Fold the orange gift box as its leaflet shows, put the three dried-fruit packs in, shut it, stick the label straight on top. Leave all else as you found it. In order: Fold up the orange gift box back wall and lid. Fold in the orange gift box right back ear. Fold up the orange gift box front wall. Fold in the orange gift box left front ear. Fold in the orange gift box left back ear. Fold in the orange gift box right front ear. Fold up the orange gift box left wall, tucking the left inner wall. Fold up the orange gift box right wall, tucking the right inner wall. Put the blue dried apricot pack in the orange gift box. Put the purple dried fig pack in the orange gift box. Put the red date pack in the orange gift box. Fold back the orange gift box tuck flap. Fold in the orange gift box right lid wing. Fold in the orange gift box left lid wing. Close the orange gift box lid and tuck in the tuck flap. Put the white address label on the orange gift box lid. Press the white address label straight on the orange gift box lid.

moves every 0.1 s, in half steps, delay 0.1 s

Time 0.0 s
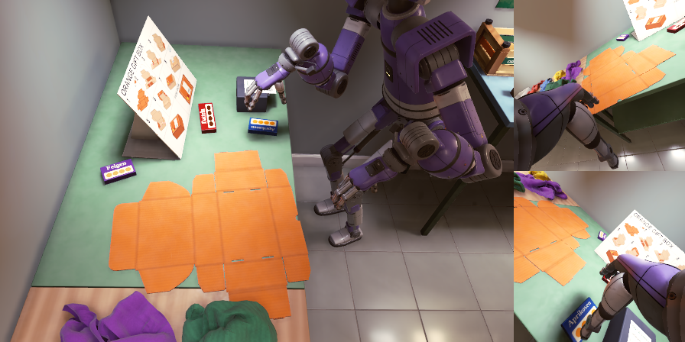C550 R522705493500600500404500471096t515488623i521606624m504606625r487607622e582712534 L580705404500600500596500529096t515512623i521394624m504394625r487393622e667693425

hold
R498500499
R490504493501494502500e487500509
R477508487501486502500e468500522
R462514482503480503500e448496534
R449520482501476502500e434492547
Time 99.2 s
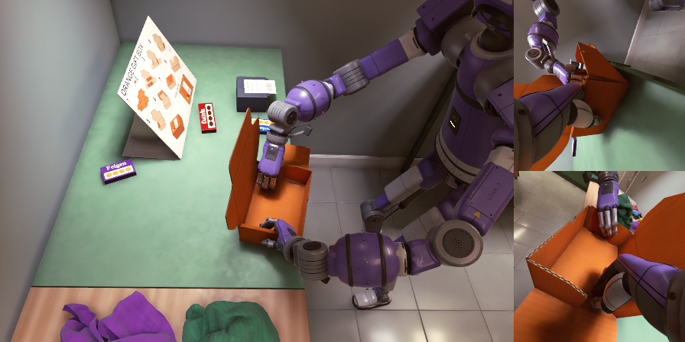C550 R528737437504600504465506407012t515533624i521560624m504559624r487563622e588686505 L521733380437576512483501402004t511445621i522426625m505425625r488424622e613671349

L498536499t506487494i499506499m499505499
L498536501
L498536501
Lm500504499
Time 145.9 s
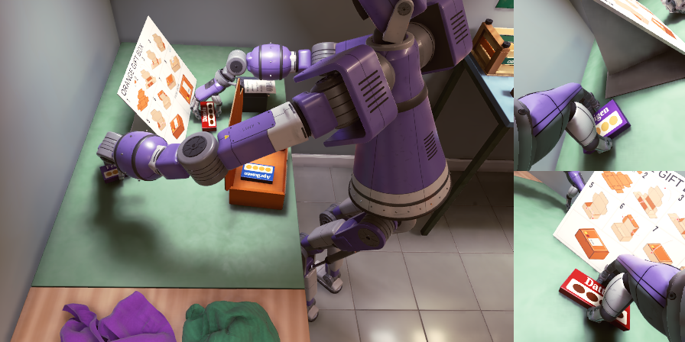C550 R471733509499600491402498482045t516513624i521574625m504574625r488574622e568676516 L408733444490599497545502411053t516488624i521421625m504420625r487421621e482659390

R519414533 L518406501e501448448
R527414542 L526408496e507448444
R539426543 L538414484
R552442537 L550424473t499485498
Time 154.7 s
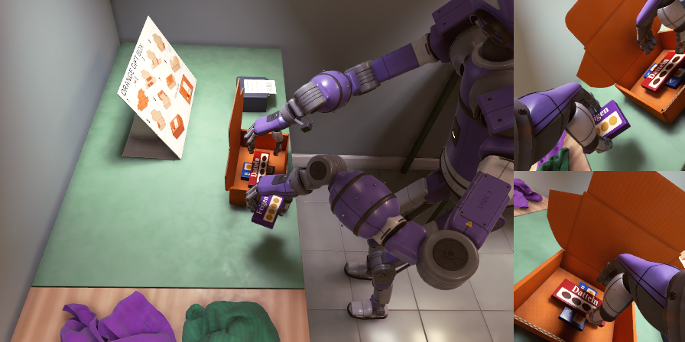C550 R521713451497600491401498510058t515510625i521583625m504583625r488584622e597684506 L522706393490599489594505465053t515488624i521421625m504420625r488420622e597656332

R531482597505484497500 L496508589501486498500
R525488597507478498500 L496510603501484498500e443532579
R522490601507478498500 L494508609502484499500e444528589
R522492599507478498500 L495508607502484499500e450526596
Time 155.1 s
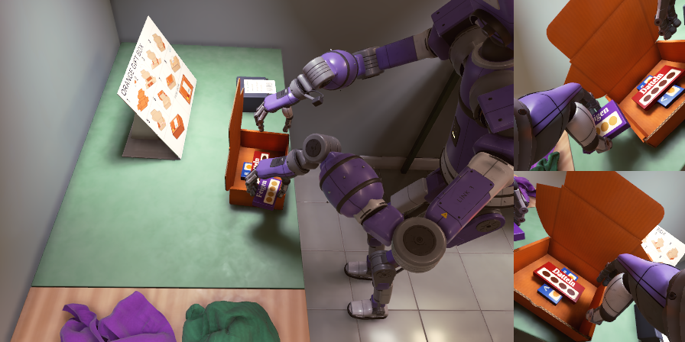C550 R528708471498600494400498500058t515510625i521583625m504583625r488584622e605681524 L521708410493599489596504474053t515488624i521421625m504420625r488420622e588663344

R524492601507476498500 L496508610502482499500e454524603
R518494579507482498500 L495514607501484498500
R509496540 L489522603501486498500
L485540583501490498500
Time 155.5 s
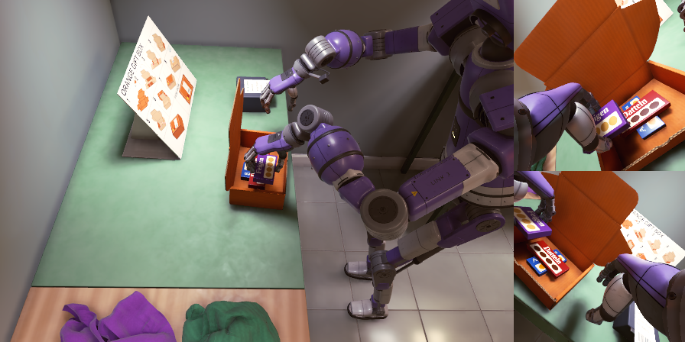C550 R533706491500600499401499485058t515510625i521583625m504583625r488584622e615674540 L520710433496599489599503486053t515488624i521421625m504420625r488420622e579668365

R499500498 L481564563
R500500500500500500500 L484570539
L493556517
L499538504e505508504
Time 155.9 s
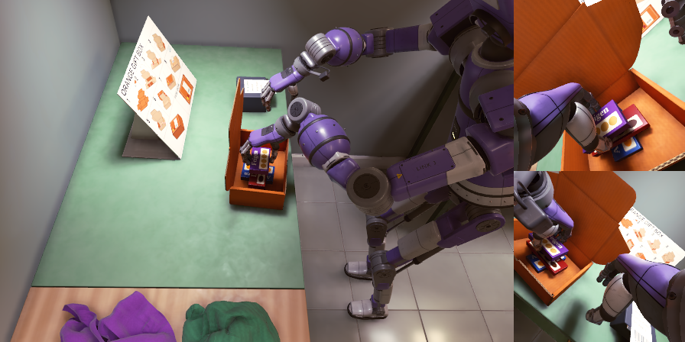C550 R533706492500600500401500484058t515510625i521583625m504583625r488584622e615674540 L517721447498599489600501490053t515488624i521421625m504420625r488420622e577672382

L501526498
L499516498
hold
hold
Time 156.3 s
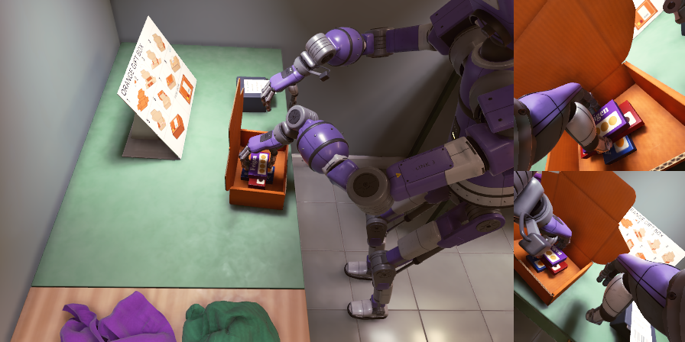C550 R533706492500600500401500484058t515510625i521583625m504583625r488584622e615674540 L517727448497599490599502490053t515488624i521421625m504420625r488420622e578674383

hold
Lt500492500i500504500m500502500r500501500
Lt500501500i500501500m500501500r500501500
Li500499500m500499500r500499500
Lt500501500i500498500m500498500r500498500
Lt500501500i500498500m500497500r500497500
Lt500502500i500497500m500497500r500497500
Lt500504500i500495500m500495500r500494500
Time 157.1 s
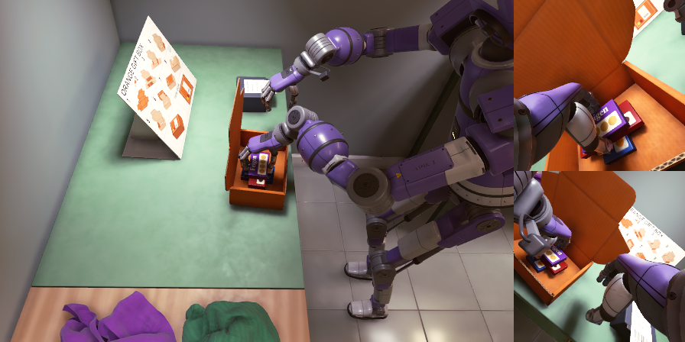C550 R533706492500600500401500484058t515510625i521583625m504583625r488584622e615674540 L517727448497599489599502490058t515491624i521418625m504417625r488418622e578674383

Lt500503500
Lt500501500i500497500
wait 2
L500498500
L502476499
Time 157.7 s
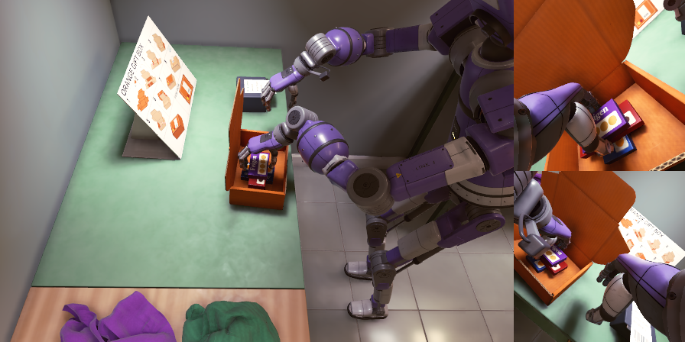C550 R533706492500600500401500484058t515510625i521583625m504583625r488584622e615674540 L517727448497599489599502490065t515494624i521413625m504413625r488412622e578674383

L507436498
L512418489
L516430474
L520452460
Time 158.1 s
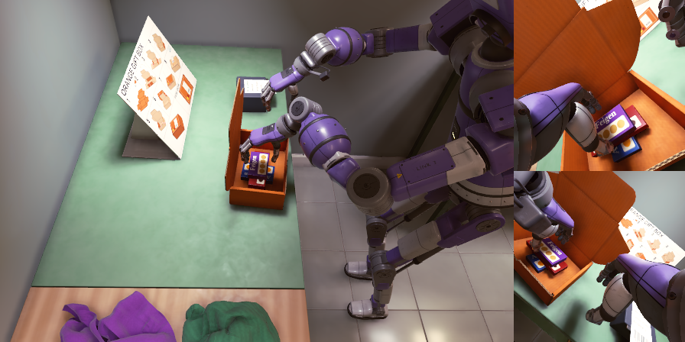C550 R533706492500600500401500484058t515510625i521583625m504583625r488584622e615674540 L518717447497599490599502490065t515494624i521413625m504413625r488412622e577671380

L520464454e503486449
L516476461e505486457
L508488480
hold
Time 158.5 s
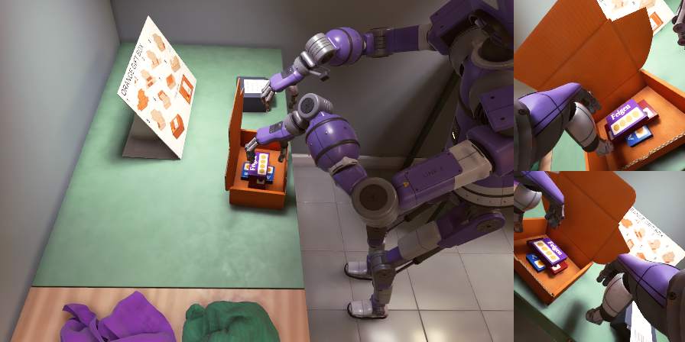C550 R533706492500600500401500484058t515510625i521583625m504583625r488584622e615674540 L522709438497599490599502490065t515494624i521413625m504413625r488412622e577668370

hold
hold
L500500500
Rt500503500i500497500m500497500r500497500 L499494498t500496500i500503500m500503500r500503500
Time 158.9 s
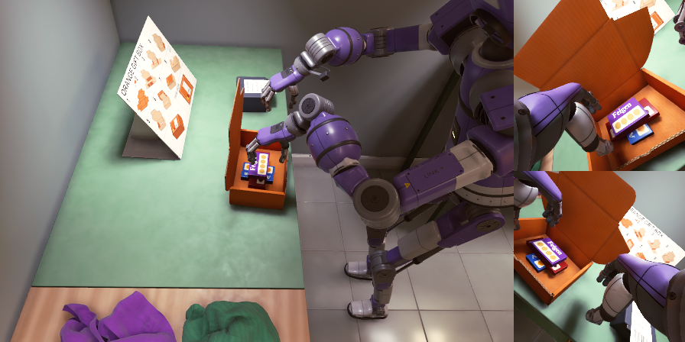C550 R533706492500600500401500484058t515510625i521583625m504583625r488584622e615674540 L522708437497599489599502490065t515494624i521413625m504413625r488412622e577668370

Rt500508500i500492500m500491500r500492500 L494458494503502503500t500491500i500508500m500508500r500508500
Rt500512500i500488500m500488500r500488500 L487416488504506507500t500487500i500512500m500512500r500512500
Rt500511500i500488500m500488500r500488500 L484392485505506510500t500488500i500512500m500512500r500512500
R501500498t500511500i500487500m500488500r500488500 L484394485506506508500t500490500i500512500m500512500r500512500e484454478
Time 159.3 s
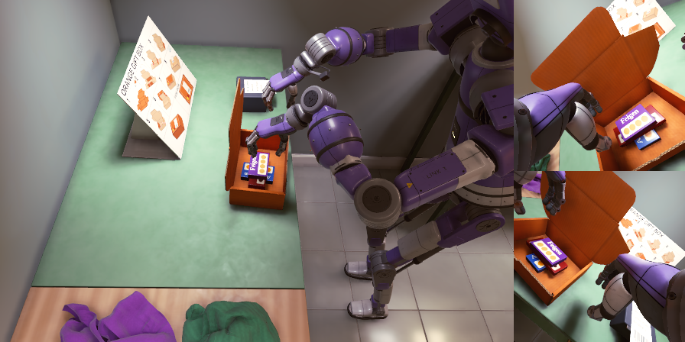C550 R533706492500600500401500484040t515519625i521574626m504573626r488574622e615674540 L521697436493599492599506488046t515484624i521423625m504422625r488422622e576665368

R503504490494500500500t500510500i500492500m500495500r500490500 L483396487506506508500t500491500i500512500m500512500r500512500e485450481
R504508480485502500500t500506500i500494500m500494500r500495500 L479398487504506507500t500491500i500511500m500511500r500511500
R508512467475506501500t500505500i500496500m500496500r500496500 L472410496504506507500t500491500i500506500m500505500r500505500
R512518460469508499500t500502499i500497499m500498499 L461424505506506508500t500496500i500503500m500503500r500503500
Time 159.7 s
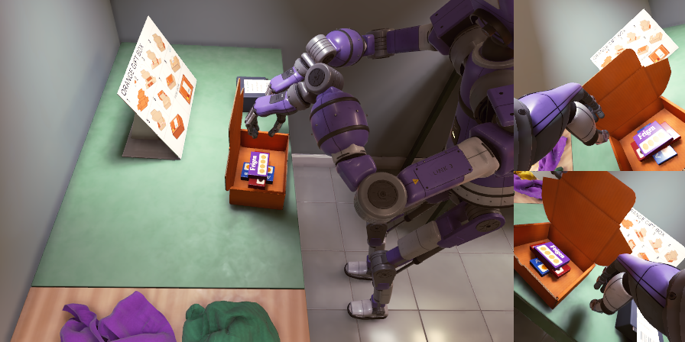C550 R533707488500600493401499485020t515529625i521563626m504564626r488564622e616675540 L516675433487599496598512484021t515473624i521437626m504437625r488436622e573655364

R513518456465508500500t500508498i499495499m500497499 L449440516506506508500
R511518455464506502500t500502500i499500500m500499500 L439452523504506507500t501497499i500503499m500503499
R512520453464506502500 L431460529504506507500t500498500i500501500m500501500r500501500
R512520453466508500500t500498501 L432466530504506507500t500496499i500502499
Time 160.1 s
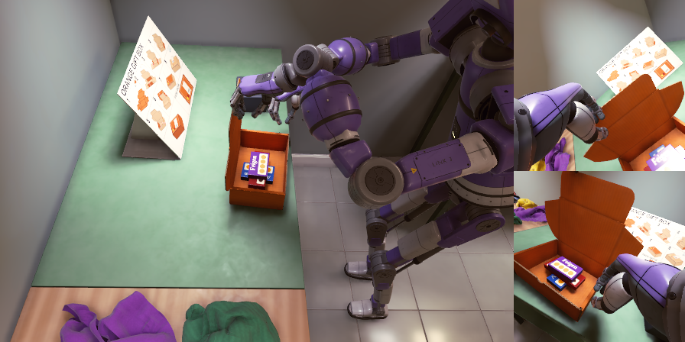C550 R536710478498595468401495491012t515534624i521560625m504561625r488562622e621680538 L505663437482598500596518480014t515469624i521439625m504439625r488437622e570649368

R515520452465508500500 L456482520t501493498i500504499m500502499
R514520454464506502500 Lt500501500i500499500m500499500
R514522454466506502500 Lm500499500
R511520455468506501500 L500500500
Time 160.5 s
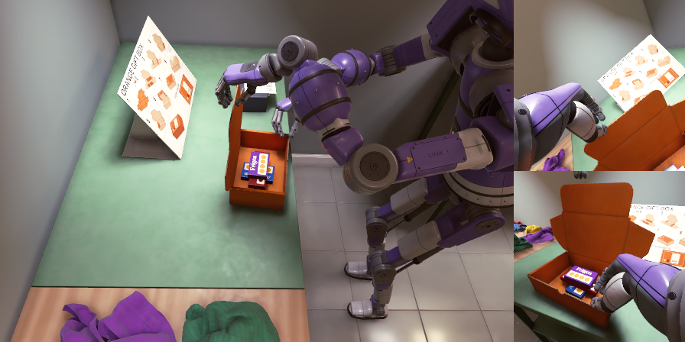C550 R539714467496584445400493497014t515532625i520561625m504562625r488562622e628687534 L497659441480598502595520478010t515465623i521441625m504439625r488438622e567645375

R506512473479504500500
R503504490492502500500
R500500500
hold
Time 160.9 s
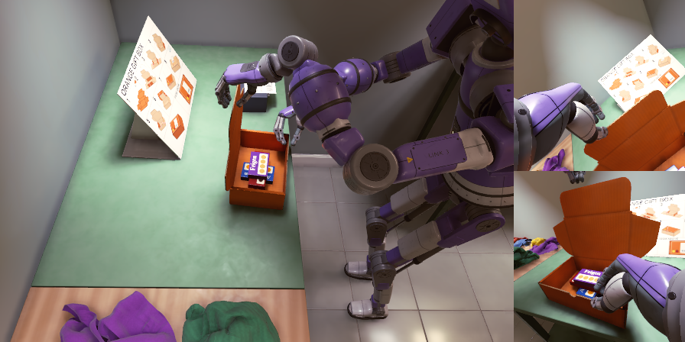C550 R540716462494576436400493501014t515532625i520561625m504562625r488562622e631691531 L497659441479598502595520478015t515468624i521439625m504438625r488438622e567645375

R501504496 L500504500
R500518485 L500518500
R498534472t500504500i501497500m500497500r500497500 L502536501t500498500i500502500m500502500r500503500e505514491
R497542463t500506500i501495500m500495500r500495500 L502544499t500496500i500504500m500505500r500505500
R497542463i500495500m500495500r500495500 L501540498501500502500i500504500r500505500
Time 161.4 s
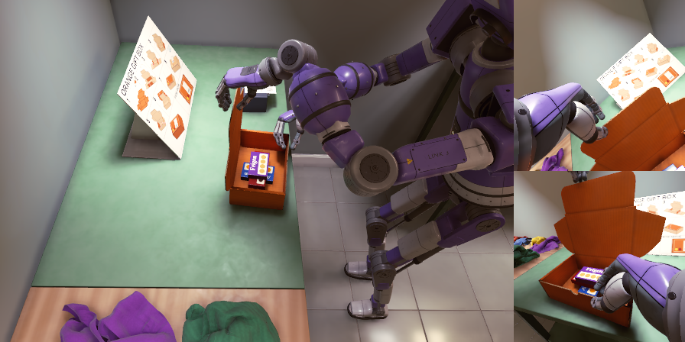C550 R540720459494576436400493501013t515533625i521561626m504561625r488561622e631693528 L497663441480598502595520478014t515468624i521439625m504439625r488438622e568647374

R498526479t500506500i500494500m500495500r500494500 L502526499500500513500t500496500i500505500m500505500r500505500
R500510494t500505500i500494500m500495500r500494500 L507514498501500523500t500497500i500505500m500505500r500505500
Rt500500499i500494500m500495500r500495500 L515510498503500532500t500497500i500505500m500505500r500505500
Rt500509497i499495498m500498499r500495500 L521514498503500537500t500497500i500505500m500505500r500504500
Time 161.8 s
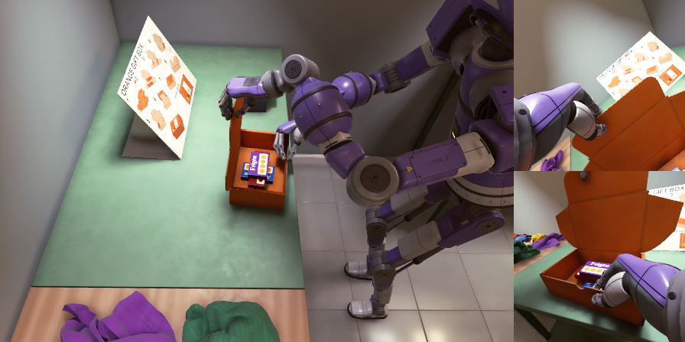C550 R539725454494576436400493501001t515539625i521554626m504554626r487553622e631696524 L498669440468595503592532478003t515463624i521445626m504446625r488446622e571654369

Rt502523490i499487494m500496497 L523518499503500537500t500501500i500501500m500500499r500504500
Rt504536481i498481489m500492494 L523522499503500539500t501487495i499509496m500503498r500504500
Rt505538479i498479489m500491495r501494497 L524530497503500539500t503473487i499518491m500507496r500505498
Ri497478489r501492496 L521536498503500537500t505465481i498523488m501510495r501507496e534548477
